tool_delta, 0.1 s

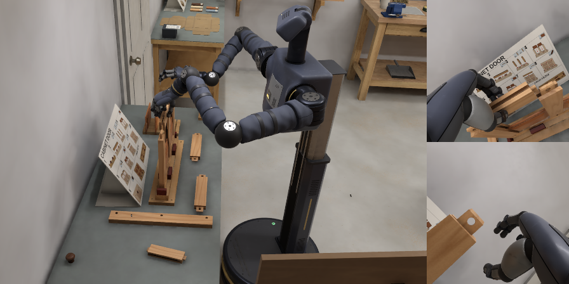R -184 937 1848, -82 56 10, -57 -80 -21, 58, tips 15 10 124, 24 83 125, 6 83 125, -10 40 66, -22 39 59. L -159 899 1500, -1 100 8, 100 1 -2, 17, tips 15 -31 124, 23 -62 126, 6 -63 125, -10 -42 56, -22 -42 51. Base. Camera 1268, 3 56 82, 100 -5 0

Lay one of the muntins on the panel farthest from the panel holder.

R500500500500500500501t500500500i500501500m500501500r500500500l501500499 L499501508500501500485t502483494i498511497m499507496r500501501l500500500 B500500500
